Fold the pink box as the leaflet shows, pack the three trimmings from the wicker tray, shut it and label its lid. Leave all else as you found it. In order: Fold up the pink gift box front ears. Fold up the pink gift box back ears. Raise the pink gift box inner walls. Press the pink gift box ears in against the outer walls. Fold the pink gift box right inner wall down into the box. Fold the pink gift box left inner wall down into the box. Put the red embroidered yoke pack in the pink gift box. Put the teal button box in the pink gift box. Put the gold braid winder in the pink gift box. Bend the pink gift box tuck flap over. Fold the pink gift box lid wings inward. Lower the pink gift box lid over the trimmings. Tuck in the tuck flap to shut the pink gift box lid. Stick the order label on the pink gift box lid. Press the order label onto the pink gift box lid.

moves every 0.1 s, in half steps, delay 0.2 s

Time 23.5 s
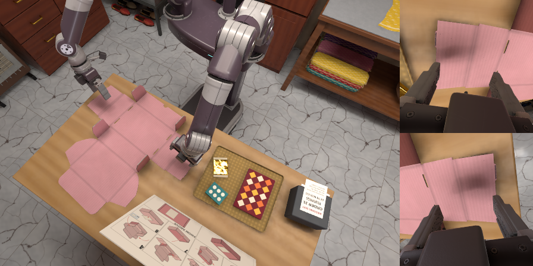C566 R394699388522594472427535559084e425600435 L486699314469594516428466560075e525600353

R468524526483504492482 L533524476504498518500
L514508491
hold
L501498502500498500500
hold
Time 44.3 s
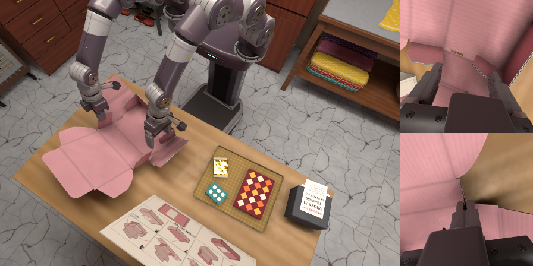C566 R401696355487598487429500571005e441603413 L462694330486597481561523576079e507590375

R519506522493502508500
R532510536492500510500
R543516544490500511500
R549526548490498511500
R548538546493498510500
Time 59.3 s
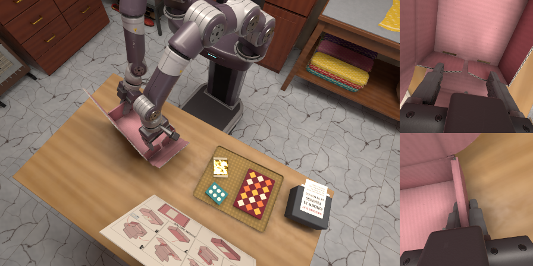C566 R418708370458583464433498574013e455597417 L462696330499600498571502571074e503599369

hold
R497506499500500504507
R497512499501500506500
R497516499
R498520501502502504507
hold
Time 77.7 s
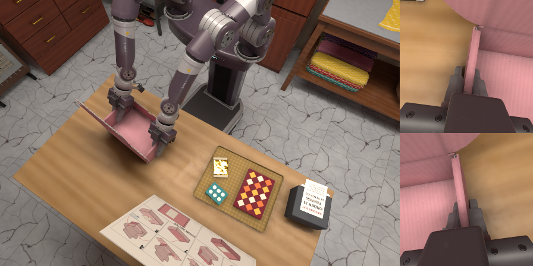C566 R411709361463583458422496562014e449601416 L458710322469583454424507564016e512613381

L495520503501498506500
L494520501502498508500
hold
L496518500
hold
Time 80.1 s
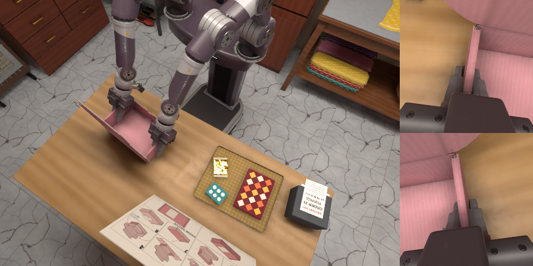C566 R411709361463583458422496562014e449601416 L457710323468584456423505564016e512612380

hold
hold
hold
hold
hold
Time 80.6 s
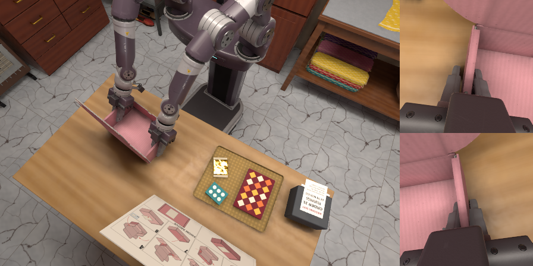C566 R411709361463583458422496562014e449601416 L457710323468584456424504564022e512612380

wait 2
R497510499499504503512 L496512500498498505504
R496506495498508501500 L496498500501498506500
R496486495 L496478500
R498460496 L497454499495500504500
R510430508 L508424507495500504500
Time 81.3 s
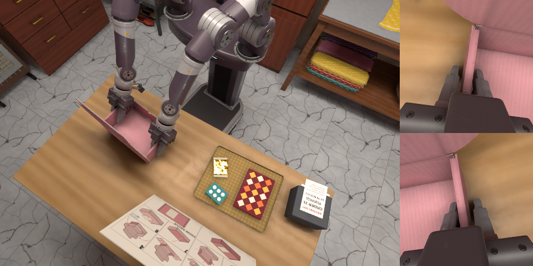C566 R411709361462583459423497564026e449601416 L457710323467584458424502565026e512611379

R528414527500500500500 L526412523498500501500
R540426548507500492500 L543426542508500494500
R546450562516502486512 L554450554518500487512
R541474560518502483500 L551474553521498484500
R537488551517500485500e501476513 L543488546519498484500e491440491
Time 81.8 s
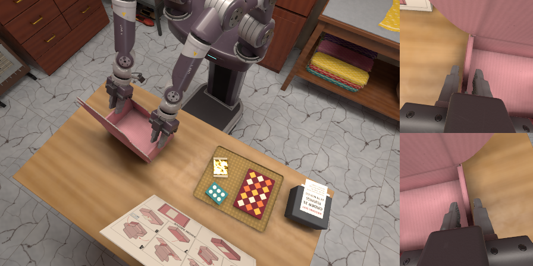C566 R415693365463584461424497565026e454587423 L461693327466584458424502565026e517595384

R532494545516500486500 L538494544518500487500
R533492547516500486512 L540494543518500487512
R531494547519500484500 L539494541519500484500
R529496544524500480500 L536494540525500482500
R525498530519500480500 L526496532523500483500
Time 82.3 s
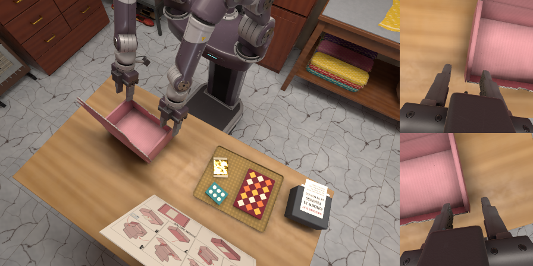C566 R425688379476594476424497565050e457576429 L474688340479594474423501564050e517578384

R516498515
L505500506505500497500
hold
hold
hold
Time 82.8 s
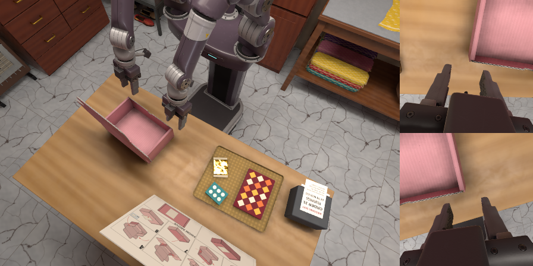C566 R429688384486598485424499565050e457575430 L478688344488598485423500564050e518577383

hold
hold
R502500504
L503500503
hold
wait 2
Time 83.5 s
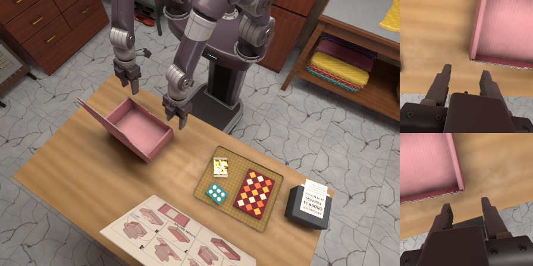C566 R429688385486598485424499565050e457575430 L478688345488598485423500564050e518577383

R499496503 L500494500
R499486503e499490498 L501486502e497486497
R501472502e498474496 L501472502e497472497
R503458501e498462496 L501460502e497460497
R503450501e500456500 L501448502e501454502
R501442502e503452505 L501442502e503452503
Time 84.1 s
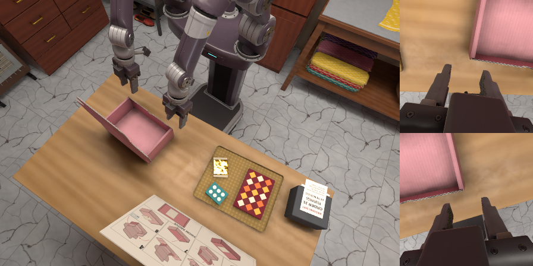C566 R429685385486598486424499565050e457573430 L478685345488598485423500564050e518574383

R501448502e501454502 L501448502e501454502
R501454502e499458498 L501456502e497458499
R501458502502500499500e498460496 L501458502e497460499
R501458502e499460498 L500456500e499458498
R501458502e499460498 L501456502e499460498
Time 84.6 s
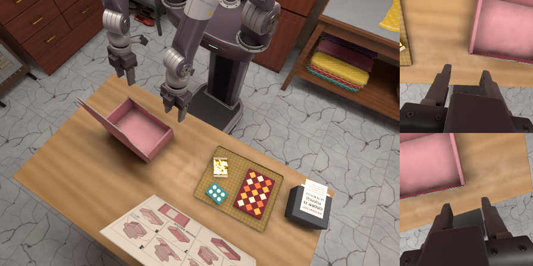C566 R429672385486598485424499565050e457560431 L478672345488598485423500564050e518562384

R501456502e500458500 L503456501e500460500
R501458502e499460498 L501458502e497460499
R501460502e499460498 L501460502e497460499
R501458502e499460498 L501458502e497460499
R501462502e498462496 L501462502e497462497
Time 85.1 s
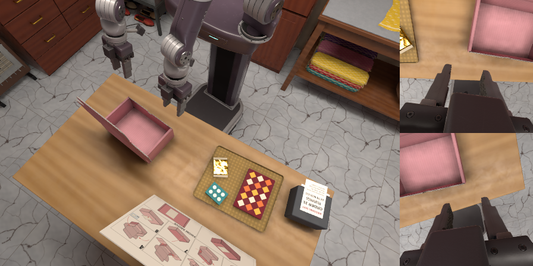C566 R429660385486598486424499565050e457547431 L478660345487598485423500564050e518549384

R501470502e496466491 L501472502e493468494
L503486501e496482495
hold
L501498502
hold
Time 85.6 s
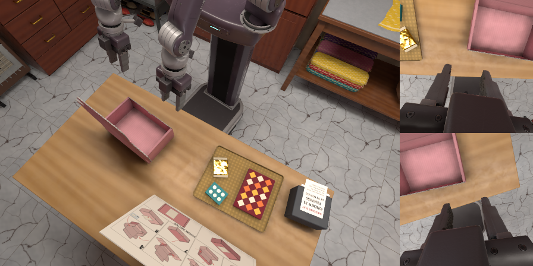C566 R429653385486598486424499565050e456541430 L478653344487598485423500564050e517542383

R503496503
hold
B500505498
B500515495
B500528491
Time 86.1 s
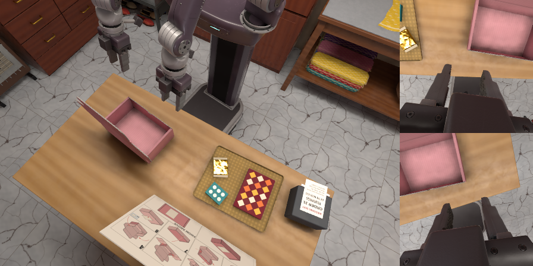C566 R429653385486598486424499565050e456541430 L478653345488598485423500564050e518543383

B500540487
B500550484
B500558481
B501563479
B501567478
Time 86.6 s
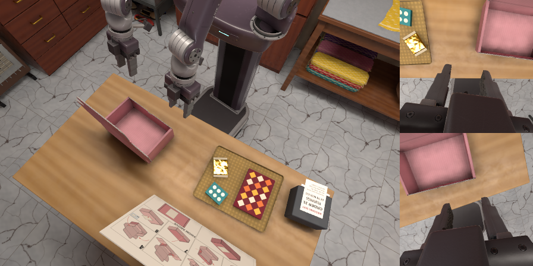C566 R441653377486598487427499568050e472541419 L488653335487598486426500567050e531543369

B501567478
B501565479
B501559480
B500553482
B500543486
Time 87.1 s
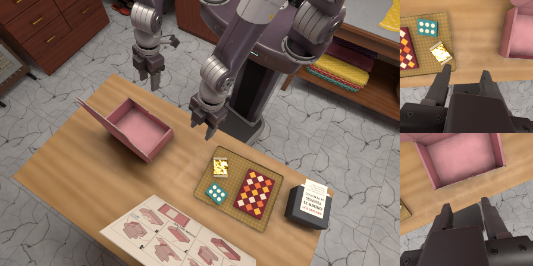C566 R461653362485598488432498574050e495541402 L505653316486598487432500573050e550543347

B500532489
B500519493
hold
hold
hold
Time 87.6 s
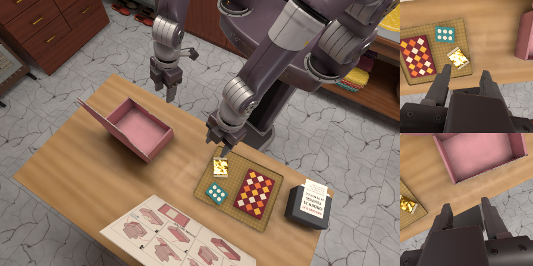C566 R471653353484598489435498576050e504541394 L513653305485598488435499576050e557543338

R501498502
hold
hold
hold
hold
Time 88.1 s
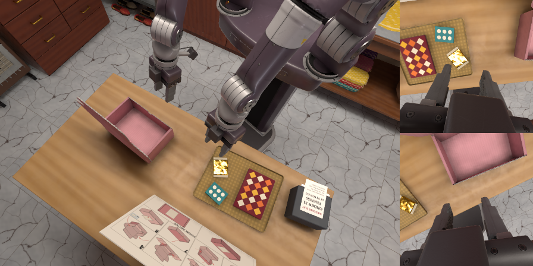C566 R470653354484598489435499576050e504541394 L512653306485598488435500576050e557542338

hold
R526508490502496499505 L508508490502496499505
R554518475503492497510 L518518476504492498510
R581526460505490496500 L526528461505490496500
R597532453505490496505 L531532453503490497505
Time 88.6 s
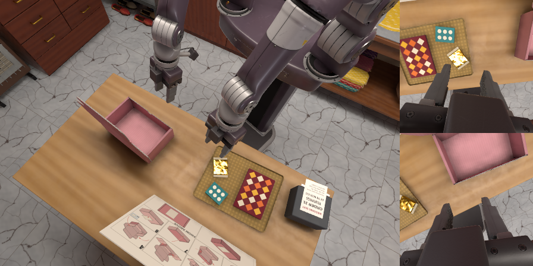C566 R472654353485598489435498576055e505541393 L512654305486598488434500575055e557543337

R604534449503490497500 L532534450503490497500
R607536450503490497505 L533534452503490497505
R605536451502490495500 L531534453503490497500
R603536452502490495505 L531534453503490497505
R604536449502490495500 L531536453503490497500
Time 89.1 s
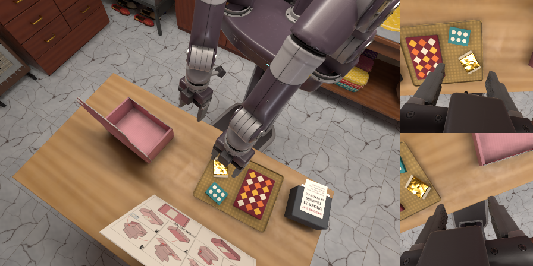C566 R498663339488599492427497569070e518548378 L520663292490599491427499568070e556551325

R604536449504490494505 L531534453503490497505
R605536451504488494500 L531534453503490497500
R598534455502490495500 L530532455503490497500
R563520473500494496500 L519520474
R524508491
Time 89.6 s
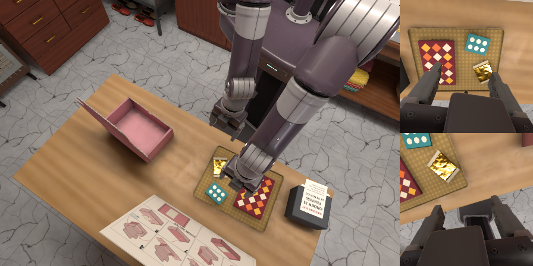C566 R522672327492600495422497562080e530557369 L527672280494600494421499562080e557558316

R507500501499498498505e501504497 L501498502498500501505e506508504
R535510486501496497500 L509508487500496500500e507522490
R578526464503492497500 L523524465503492497500e509534472
R602536448503490497500e533536485 L531536453503490497500e509544463
R604536448503490497500e556568474 L532536450503490497500
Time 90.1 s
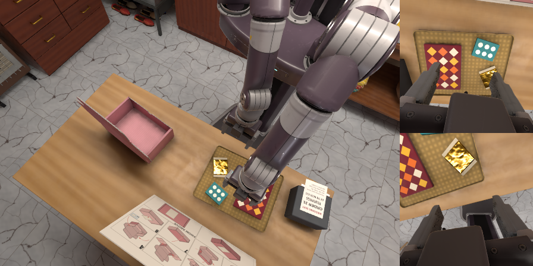C566 R532676322495600495419498559085e536562365 L530676276495600495419499559085e558563312

R599534452503490497500 L530532455503490497500
R590532461503490497500 L527530463503490497500
R573522468502490495500 L521522470503490497500
R555518477502490495500 L516516477503490497500
R532510488 L508508488
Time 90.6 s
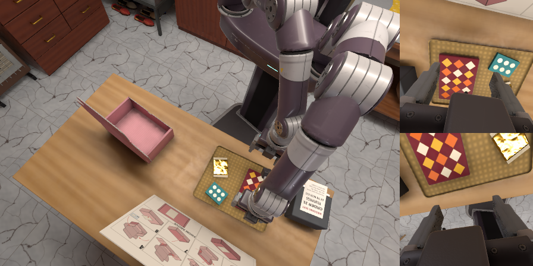C566 R557685308497600499415498552085e550580359 L538685263498600498414499552085e561574303

hold
R501498502499500498500
hold
hold
hold
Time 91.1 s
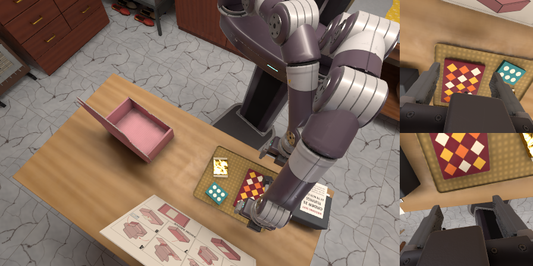C566 R565688304500600500412500548085e553587358 L540688260500600500412500548085e562578301

hold
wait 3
R496514500500498500493 L499514503500500500493
R490532498500498500485 L497532503500500500485
R487552495 L496552502
R486562493 L496562502
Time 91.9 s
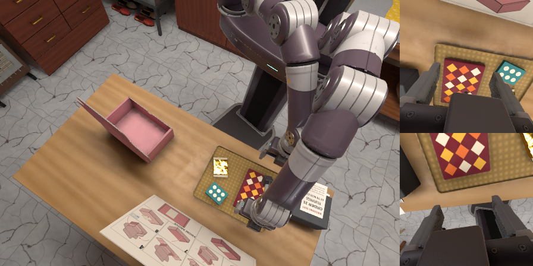C566 R564690304500600500412500547070e552590357 L540690260500600500412500548070e562581300

R488568497 L496566502
R491566500 L497566503
R496552500 L499552503
R498536501 L502536504
R499520498 L502516504
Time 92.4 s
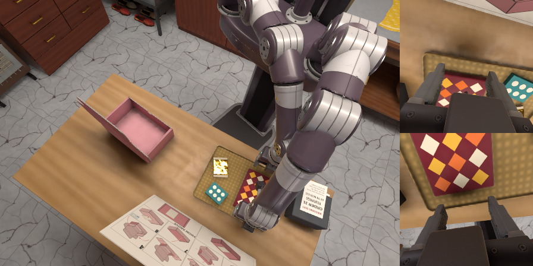C566 R561705303500600501412500547070e551603356 L539705259500600500412500548070e560593298

R499508498 L503506507
R496500495 L503500512
R495498494 L504498514
R495498494 L505496511
R495496494 L505498511
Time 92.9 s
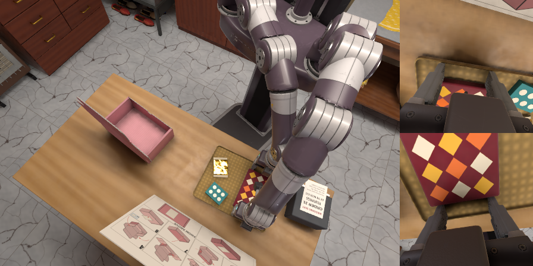C566 R561711302500600500412500547070e550610356 L540711260500600500412500548070e560597297

R495496494 L506500513
hold
hold
L506500513
R497494495 L506498513
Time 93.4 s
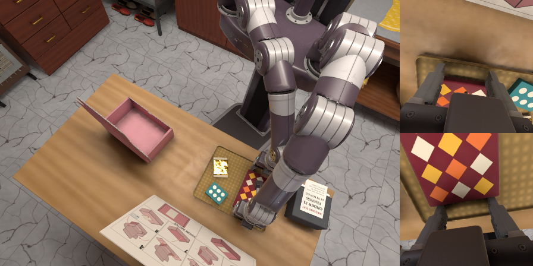C566 R560711301500600501412500547070e550612356 L540710261499600498412500548070e560596297

R497486495 L506490513
R497474495 L506480513
R497456497 L506464513
R491442500496498502500 L505450515504498498500
R469434519496486502500 L498442529504486498500
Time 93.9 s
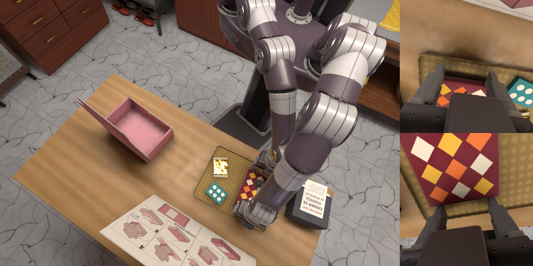C566 R560707301500600501412500547070e550608355 L540706261499600498412500548070e560592298

R443432544498472501500 L491438546504472498500
R427430556498466501500 L485438558505466497500
R423432558496464502500 L484440560505464497500
R425450552496464502500 L487458561505464497500
R426468550498464501500 L487478563505464497500
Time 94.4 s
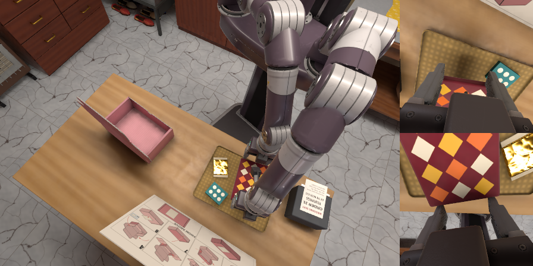C566 R549693311501600501404500529071e545586357 L537692267499600498405499530071e559579303

R427484547498464501500 L486494564505464497500
R425490543496464502500 L485498567505464497500
R430492539496466502500 L486500566504466498500
R436492534496468502500 L487500563504468498500
R450494525496474502500 L490500555504474500500
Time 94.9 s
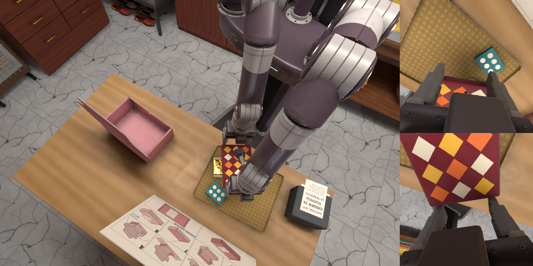C566 R530688326501600502400501497071e533571361 L532687280500600498400500498071e556571310

R464494512495480503500 L492500545506480499500
R481494502 L496500530
hold
R501494488496498500500 L500500515504498500500
hold
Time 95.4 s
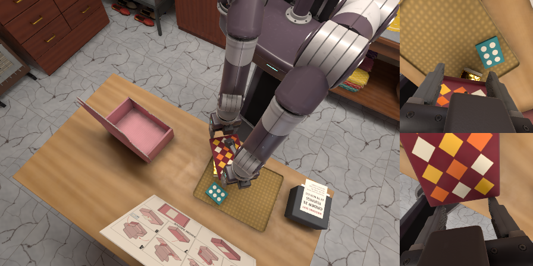C566 R520688333500600502402501481071e525568363 L530687288500600498402499482071e553569315

hold
R482492499494490501500 L496500529504490498500
R461492511494478501500 L491500546504478498500
R443494524494468501500 L484498565504468500500
R431494532494464501500 L479498578504464500500
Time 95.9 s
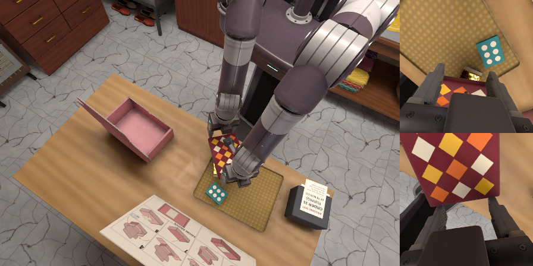C566 R518688335500600503403501476071e524568363 L530688290500600498403499477071e553569315

R427492532496460500500 L475498584504460500500
R428494529496460500500 L475500584504460500500
R429494526496460500500 L473500585503460503500
R430494526496460500500 L470498587503460503500
R436494523495462498500 L469498585503462503500
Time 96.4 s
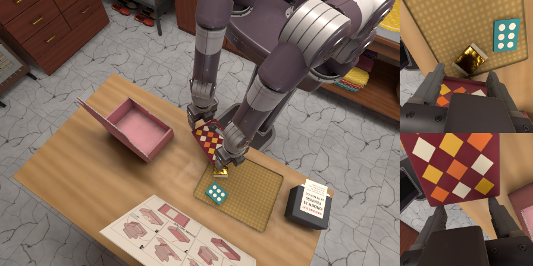C566 R499688346500600502416501446071e511566368 L525688307502600498415501447071e547567324

R443496520495468498500 L469496580504468505500
R456496514496474500500 L471496566503474505500
R470496507496482500500 L476496553503482505500
R487496500497490499500 L485496534504492505500
L489496518
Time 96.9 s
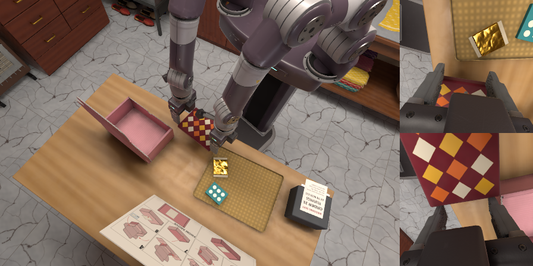C566 R483688355499600501437501422071e498565375 L520688325502600498436500423071e541565337

hold
R508496490
hold
B501494500
B503483500
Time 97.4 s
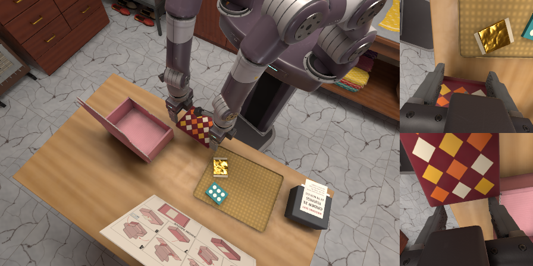C566 R482688355499600502439501421071e497565375 L520688326502600499438501422071e541565337

B505469500
B507458500
B508449500
B509441500
B510436501
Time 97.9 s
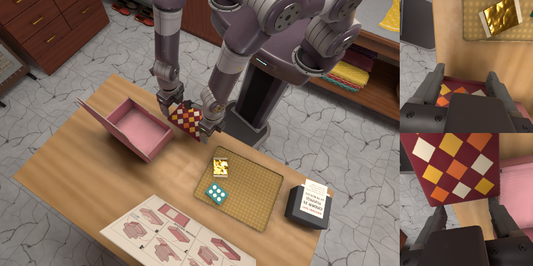C566 R471688364499600502439501421071e488565382 L509688335502600499438501422071e532565345

L493496508502502504500 B511434501
B511435500
B510437500
B509443500
B508451500
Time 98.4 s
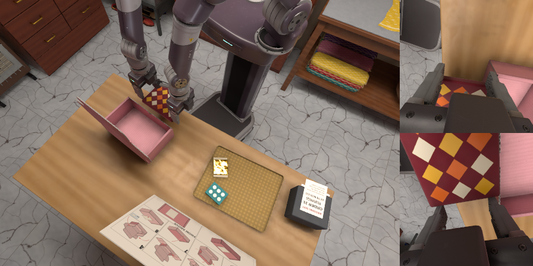C566 R445688385499600502439501421071e462565402 L482688356502600499438501421071e507565365

B506462500
B504473500
L495498504 B502486500
hold
hold
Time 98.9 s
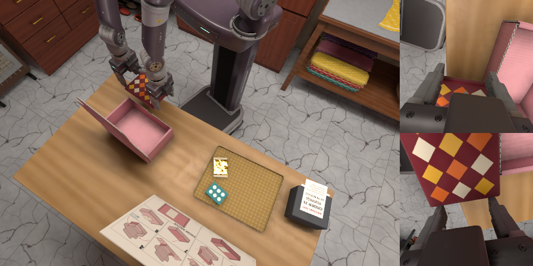C566 R428688398500600502439501421071e444565417 L466688369502600499438501421071e488565380

hold
R507496490495504498500
hold
hold
hold
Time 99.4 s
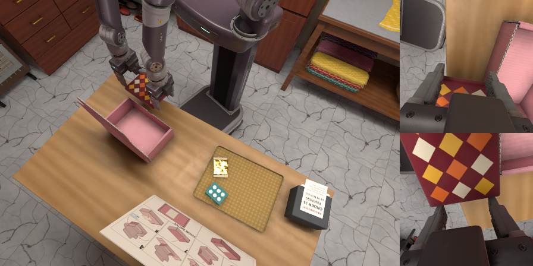C566 R429688398499600502439501421071e443565418 L466688369502600499438500421071e487565381

hold
R504496461 L488496479
R499496430 L481496449
R492496402 L476498419
R490498383 L473498400
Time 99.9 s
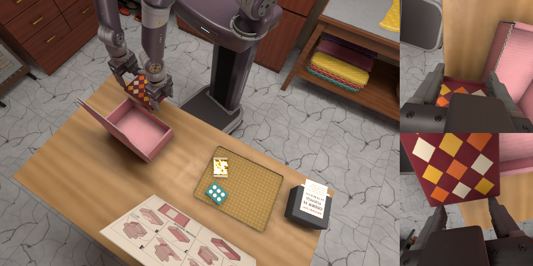C566 R428688395499600502439501421071e443566417 L465688366502600499438500421071e487565379

R489498377 L475496393
R490496379 L476496396
R494494401 L480496419
R498494428 L483496444
R503494459 L489496476
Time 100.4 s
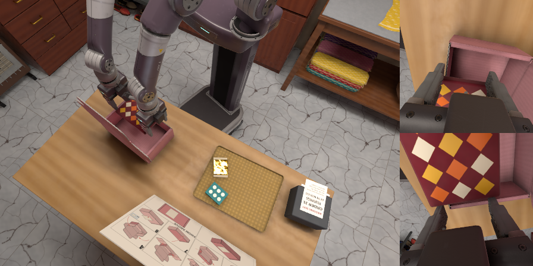C566 R422688368500600503438502421071e445578409 L460688339501600499438500422071e490572365

L492496497
hold
R507496492
hold
R507498492
